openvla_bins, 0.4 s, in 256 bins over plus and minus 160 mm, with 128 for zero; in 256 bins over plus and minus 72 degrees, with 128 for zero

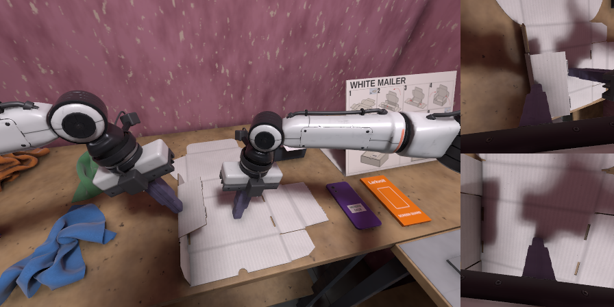R 19 158 515, -19 77 61, 96 1 28, 0. L -124 121 443, 33 67 67, 92 -39 -7, 0. Base. Head -6 40. Camera 469, 0 -76 -65

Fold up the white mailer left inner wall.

128 127 128 128 128 128 1 137 94 102 126 124 132 0 128 128 128 128 128
